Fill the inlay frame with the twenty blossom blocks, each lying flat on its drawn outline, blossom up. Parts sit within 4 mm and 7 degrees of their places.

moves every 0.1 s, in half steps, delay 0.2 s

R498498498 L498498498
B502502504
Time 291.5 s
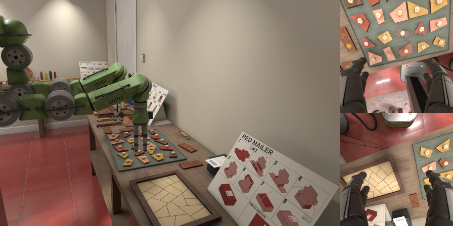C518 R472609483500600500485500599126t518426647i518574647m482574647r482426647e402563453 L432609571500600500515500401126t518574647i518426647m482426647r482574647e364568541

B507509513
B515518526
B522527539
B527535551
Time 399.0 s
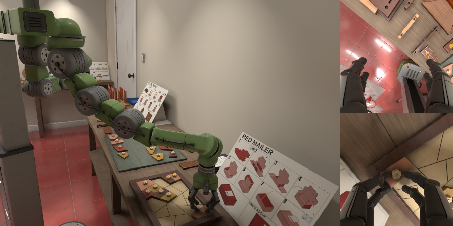C518 R537652433500600500401500510030t518478647i518524646m482522647r482478646e465579456 L358608660500600500590500456126t518574647i518426647m482426647r482574647e343567588

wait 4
R496496502
hold
R498498500i500498500
hold
R498494500
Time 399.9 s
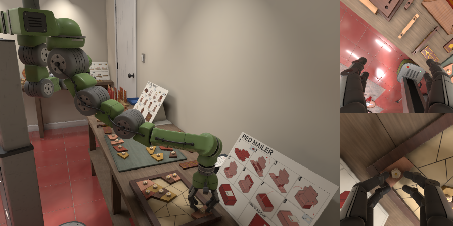C518 R537651433500600500401500510029t518478647i518523646m482522647r482478646e464579456 L358608660500600500590500456126t518574647i518426647m482426647r482574647e343567588

R496476500
R494456504t500499500i500502500m500502500r500498500
R481454521500508500500i500502500
R464466543500520500500
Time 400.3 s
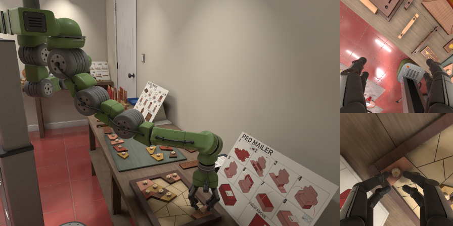C518 R537645434500600500401500511029t518477647i518522646m482522647r482478646e463579457 L358608660500600500590500456126t518574647i518426647m482426647r482574647e343567588

R443482570500532500500
R427494591500542502500
R418500599500546502500
R418500599502548502500
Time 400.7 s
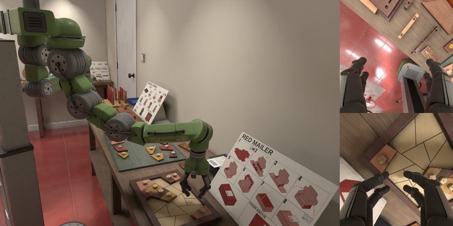C518 R524642450501600499407501536031t518477647i518524646m482523647r482477646e451588465 L358608660500600500590500456126t518574647i518426647m482426647r482574647e343567588

R418500601502548502500
R420500601502546502500
R420502599502546502500
R420502599502548502500
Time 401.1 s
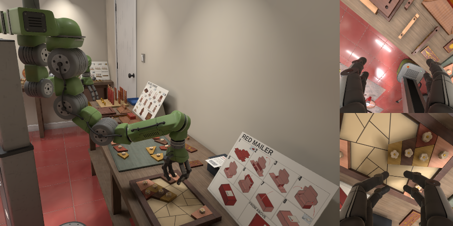C518 R507642471501600499425502566031t518477647i518524646m482523647r482477646e433597474 L357608660500600500590500456126t518574647i518426647m482426647r482574647e343567588

R418502599502548502500
R418502599502546502500
R420502599504546504500
R420502599504548502500
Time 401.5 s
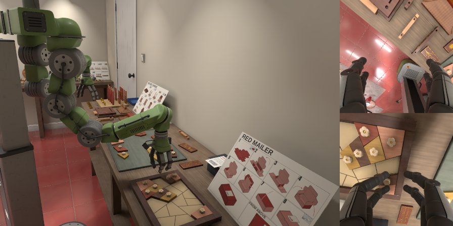C518 R491642490502600499449502586031t518477647i518524646m482523647r482477646e417601478 L357609660500600500590500456126t518574647i518426647m482426647r482574647e343567588

R420502597502548502500
R418500599502546502500
R418500599502546502500
R418502599502548502500
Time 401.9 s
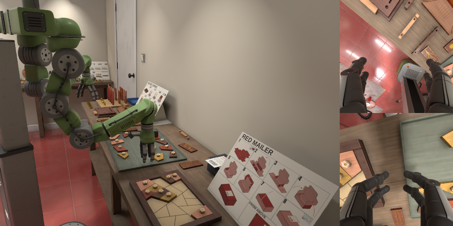C518 R472642514501600499486501599031t518477647i518524646m482523647r482477646e409604478 L357609660500600500590500456126t518574647i518426647m482426647r482574647e343567588

R420502599504548502500
R420500599504548502500
R420502597502546502500
R420504595502546502500
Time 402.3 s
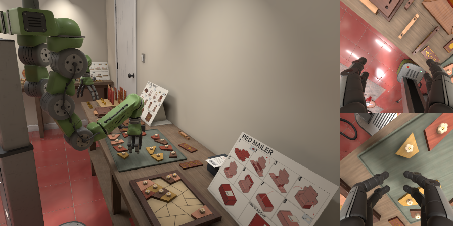C518 R455642536501600499521501598031t518477647i518524646m482523647r482477646e408606480 L357609660500600500590500456126t518574647i518426647m482426647r482574647e343567588

R429510585504542502500
R439516574504536502500
R456520550502524502500
R473518529502514502500
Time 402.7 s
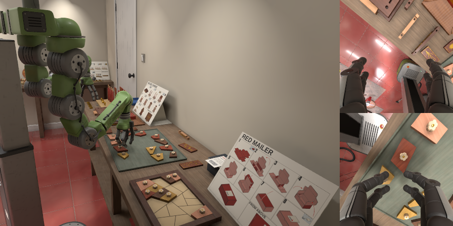C518 R442644552501600499546500589031t518477647i518524646m482523647r482477646e410609487 L357609660500600500590500456126t518574647i518426647m482426647r482574647e343567588

R488510514502508502500
hold
R500498498502500500500
hold
